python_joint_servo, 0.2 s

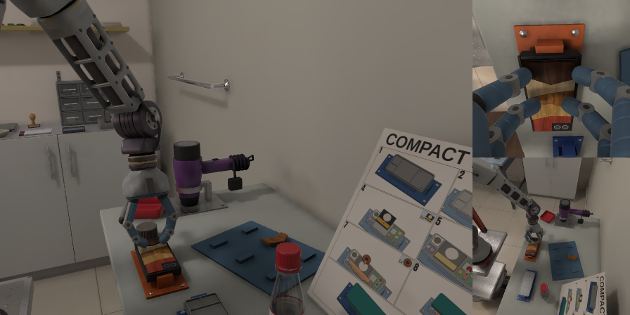R joints -30 15 131 -15 41 42, 625 150 56, 0 -20 -98, 100 0 0, 41, tips 18 -27 147, 18 29 147, -18 19 145, -18 -20 145. Torso joints 405. Base. Camera 498 -600 436, 38 88 -27, 92 -40 -1
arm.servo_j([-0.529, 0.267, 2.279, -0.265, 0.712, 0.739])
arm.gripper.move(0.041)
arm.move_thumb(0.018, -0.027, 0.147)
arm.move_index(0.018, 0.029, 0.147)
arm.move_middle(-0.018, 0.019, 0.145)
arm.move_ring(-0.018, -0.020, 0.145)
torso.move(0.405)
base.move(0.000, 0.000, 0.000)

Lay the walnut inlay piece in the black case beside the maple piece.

arm.servo_j([-0.528, 0.270, 2.277, -0.265, 0.711, 0.739])
arm.gripper.move(0.026)
arm.move_thumb(0.018, -0.023, 0.145)
arm.move_index(0.018, 0.023, 0.146)
arm.move_middle(-0.018, 0.018, 0.145)
